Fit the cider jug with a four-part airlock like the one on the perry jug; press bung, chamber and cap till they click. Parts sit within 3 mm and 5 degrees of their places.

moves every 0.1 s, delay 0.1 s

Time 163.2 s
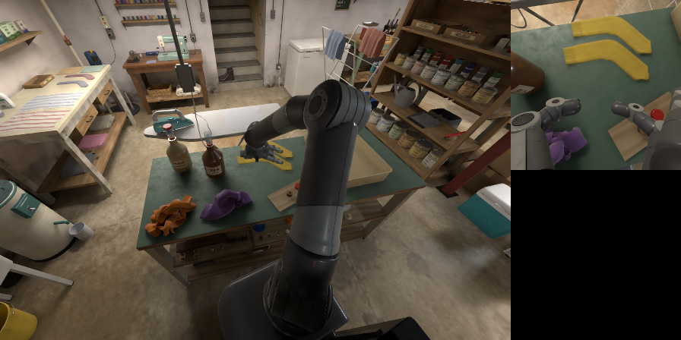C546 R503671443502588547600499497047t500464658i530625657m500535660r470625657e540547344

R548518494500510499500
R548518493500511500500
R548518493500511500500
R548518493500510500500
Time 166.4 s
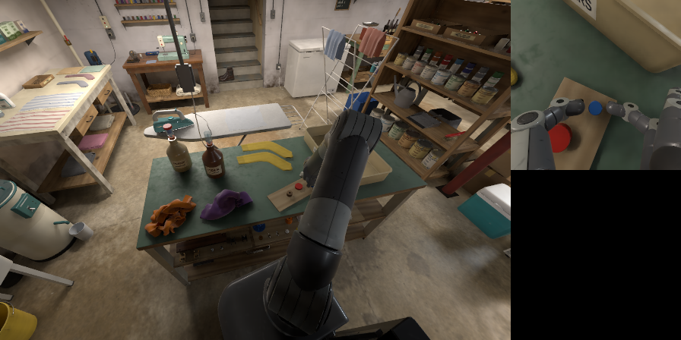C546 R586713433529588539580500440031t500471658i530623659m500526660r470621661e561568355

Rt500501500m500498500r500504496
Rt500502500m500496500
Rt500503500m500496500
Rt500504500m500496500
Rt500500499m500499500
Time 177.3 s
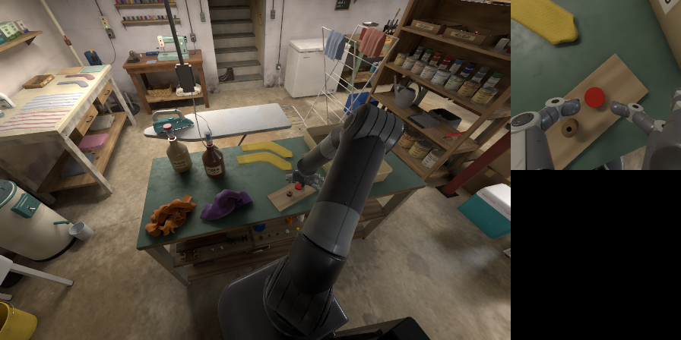C546 R564707429508593537598500479047t500464658i530624657m500534660r470624657e565561348

R500520504
R500517502
R500512501
R500506500
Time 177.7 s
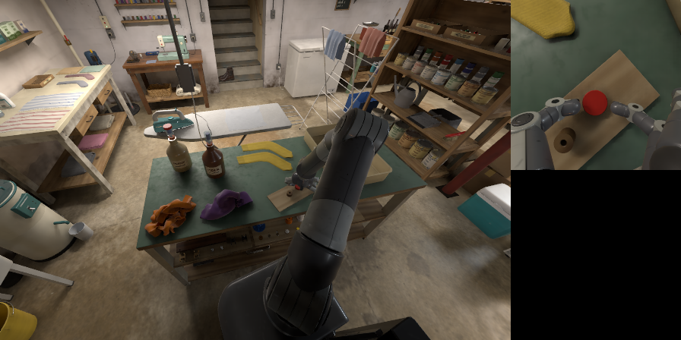C546 R564716430508593537598500479047t500464658i530624657m500534660r470624657e563567352

hold
hold
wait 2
Rt500508500m500491500
Rt500500501m500498499
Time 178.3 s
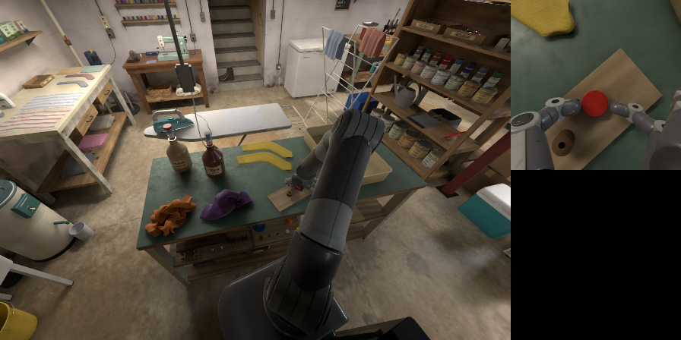C546 R564717430508593537598500479047t500464658i530624657m500534660r470624657e561568354

Rt500503499i500497503m500494498r500497503
Rt500506500i500501500m500495500r500501499
Rt500506500m500496501r500501499
Rt500502500m500500501
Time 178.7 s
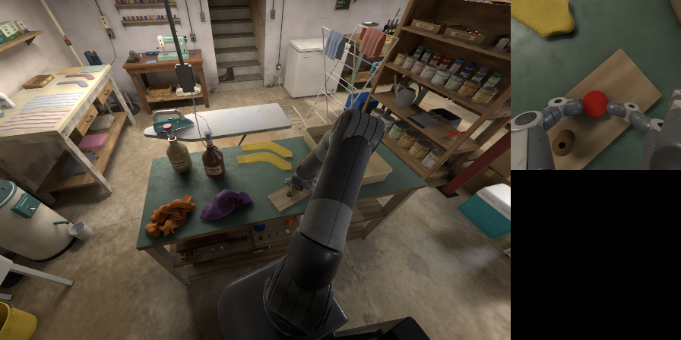C546 R564716430508593537598500479037t500468658i530624657m500528660r470623658e561568354

Rt500502498i500498502m500494497r500499501
Rt500506497i500494505m500489495r500493506
Rt500509496i500493506m500485493
Ri500493506r500492506
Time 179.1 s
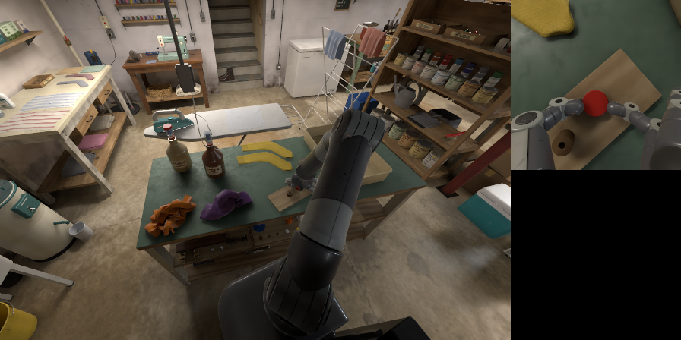C546 R564716430508593537598500479036t500468658i530621660m500528660r470621660e561568354

Rt500510496i500492506m500484494r500492506
Ri500492506r500492506
Ri500492506r500492505
Ri500492505m500484493r500492505
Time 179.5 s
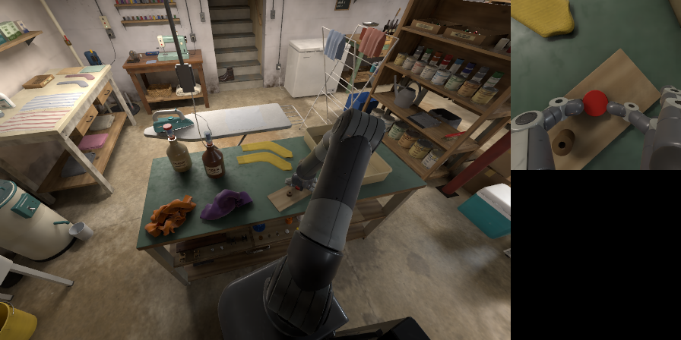C546 R564716430508593537598500479036t500468659i530612667m500528660r470612667e561568354

Rr500492505
R500495501i500497502r500492505
R500486501i500495503r500492505
R493476501500499501500r500493504
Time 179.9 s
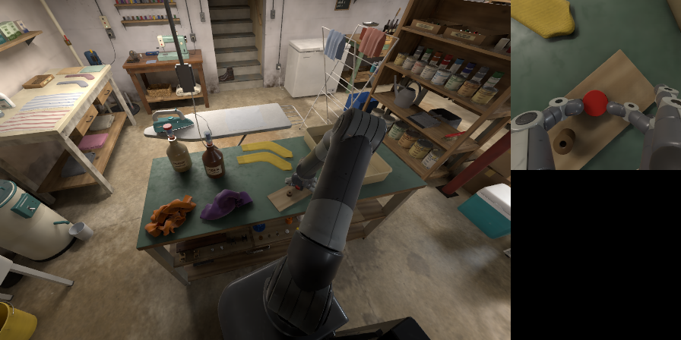C546 R564715430508593537598499479036t500468659i530606671m500528660r470604672e562567353

R479468503500497501500i500498501r500495502
R467467506500495500500i500499500
R458471508500493500500
R455473508499493500500i500498501r500497501
